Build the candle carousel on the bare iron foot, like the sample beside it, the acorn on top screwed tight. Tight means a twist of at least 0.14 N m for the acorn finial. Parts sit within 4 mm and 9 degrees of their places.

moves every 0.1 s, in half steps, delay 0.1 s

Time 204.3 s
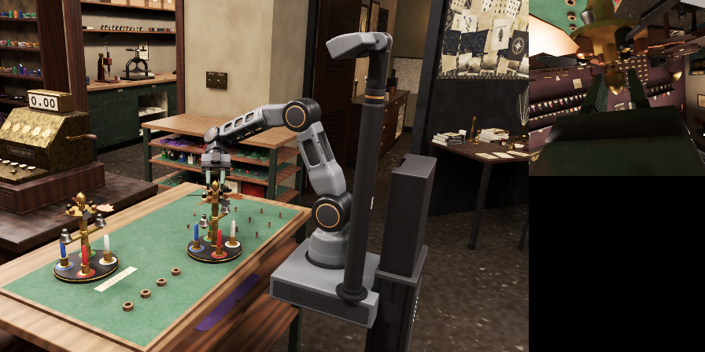C518 R463623593505560420600501507034e529563595

R496476532502494506500
R498472536504488514507
R500480526506470532500
R500488512508454548500
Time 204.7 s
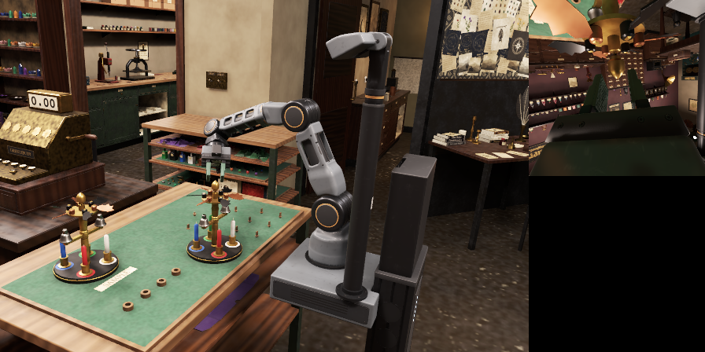C518 R462618600507563423597513519036e528564596

R500494502510446554500
R500496502512442556500
R500496504510442554500
R500496502508440550500
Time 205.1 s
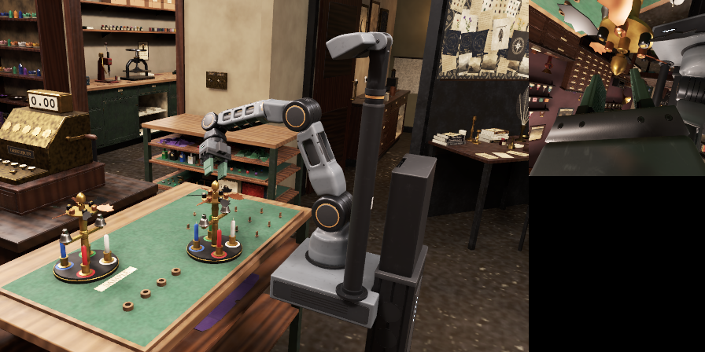C518 R462617601510573432568545558041e529563594

R502498500508438548500
R502498500508438548500
R500498500508436546500
R500498500508434544500
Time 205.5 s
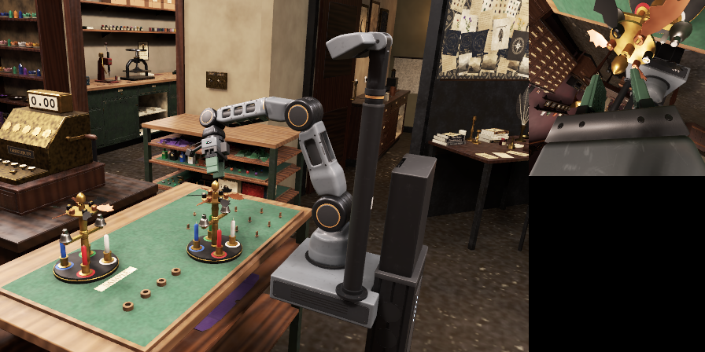C518 R463616601512581443515555582041e531562592

R500498500508434542500
R500498500508432540500
R500500500508430538500
R500500500506430536500
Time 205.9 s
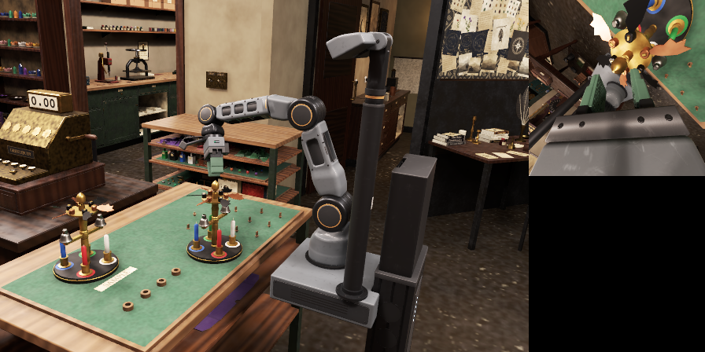C518 R462616601513588455457546578041e533561589

R500500498506430534500
R500500498506428532500
R500500498508426530500
R500498498508426530500
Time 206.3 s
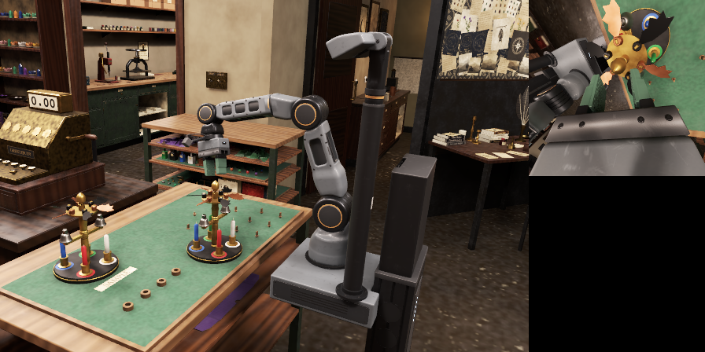C518 R462616601512594467414526544041e535559587

R500500498508426528500
R500502498508426526500
R500502498508426522500
R500500496508424520500
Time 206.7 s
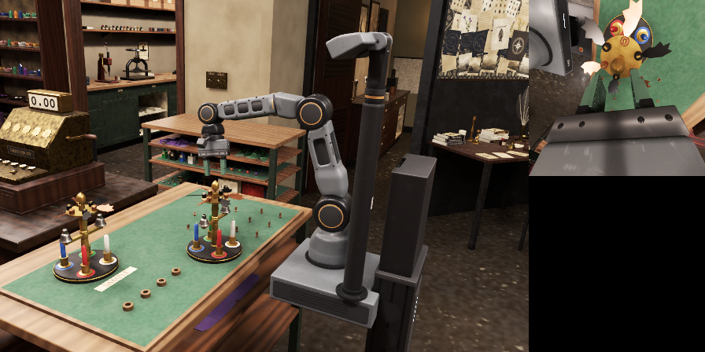C518 R462616600508597479401507491041e538558585

R500500496510424520500
R500502496510424518500
R500504494510424516500
R500504494512424514500
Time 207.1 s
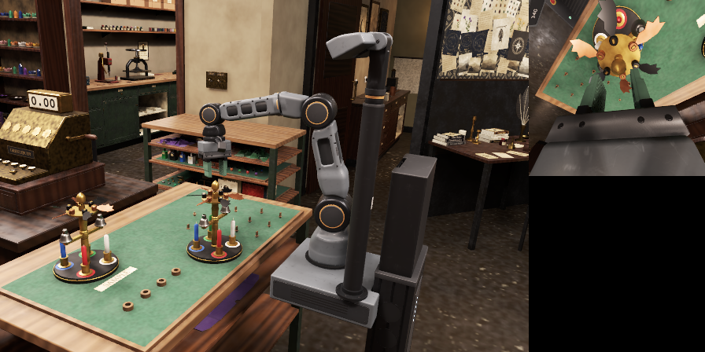C518 R462617599504599491422497438041e542557582

R500504494512432510500
R500504494508444508500
R500506494506460506500
R500506494504474504500
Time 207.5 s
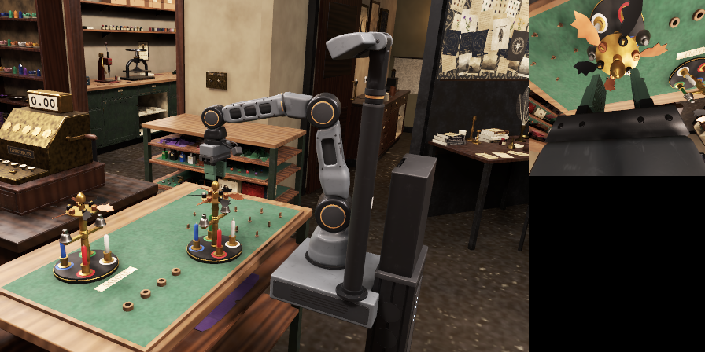C518 R462618598500600499455499411041e544557581

R500504496502488502500
R500502498
R500500500500500500500
hold
R500502500
R500510500
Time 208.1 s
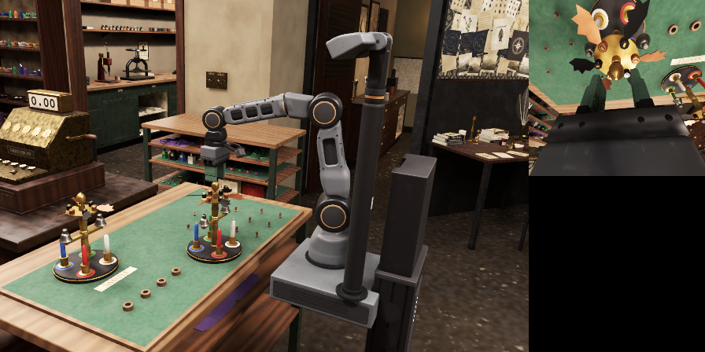C518 R462618597499600500460499408041e545557581

R502520500
R500528500
R500532500
R500528500
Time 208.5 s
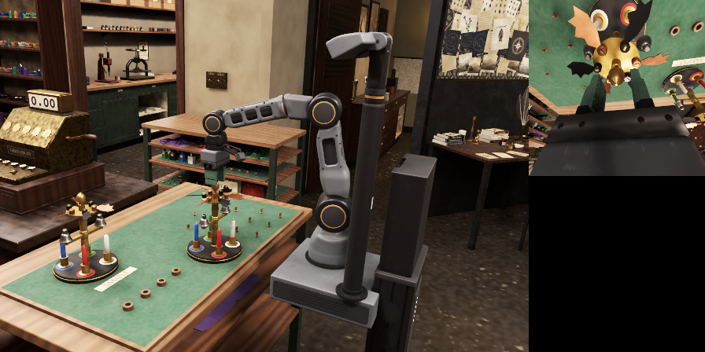C518 R462623597499600500460499408041e544557581

R500520500500500500460
R500512500
R500506500
hold
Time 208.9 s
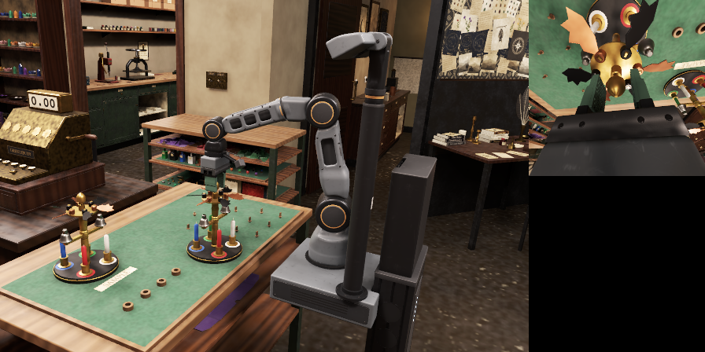C518 R462627597499600500460499408036e543557581

hold
hold
hold
hold
R500500500500546500500
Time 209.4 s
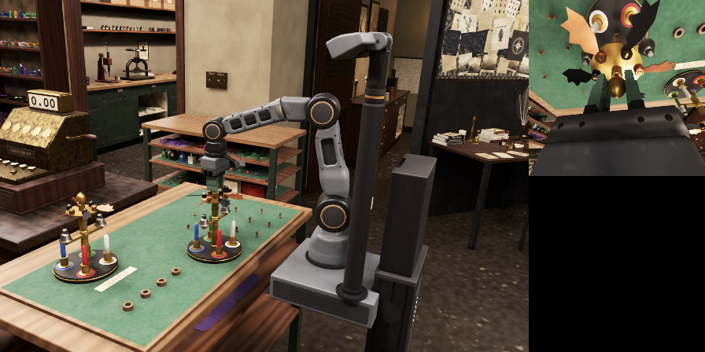C518 R462627597499600500460500408026e543557581

R498500500500592500500
R498500500500610500500
R498500500500612500500
R498500500500612500500
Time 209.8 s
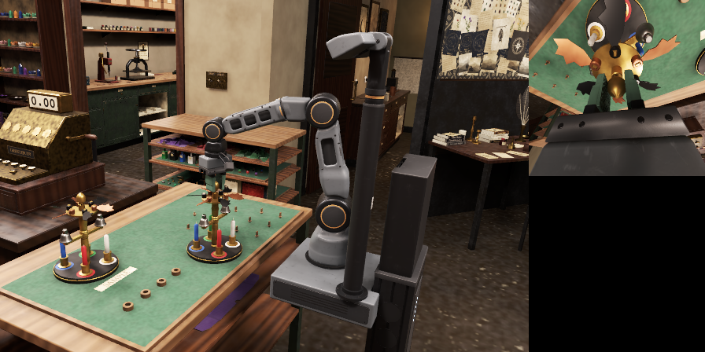C518 R462627597499600500412499452025e543557581

R498500500500610500500
R498500500500610500500
R498500500500612500500
R498500500500612500500
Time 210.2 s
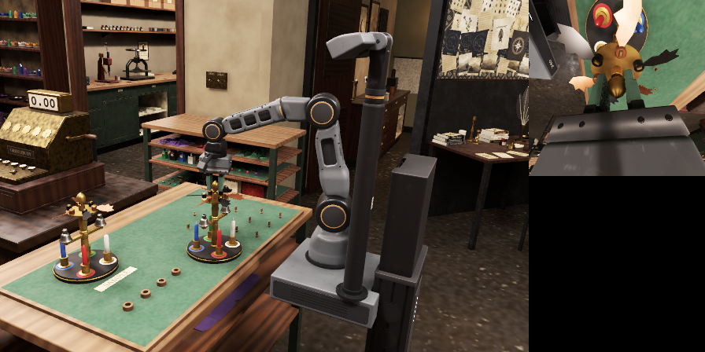C518 R463627597499600500405499532025e543557581

R498500502500610500500
R498500502500610500500
R498500502500612500500
R498500502500612500500
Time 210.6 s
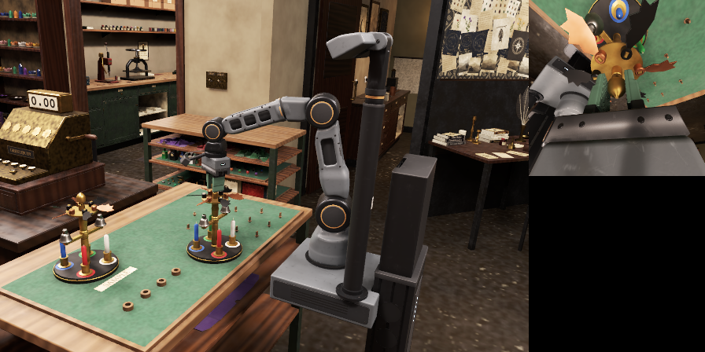C518 R463627597500600500460500592025e543557581

R498502502500612500500
R498502502500612500500
R500502502500612500500
R500502502500610500500
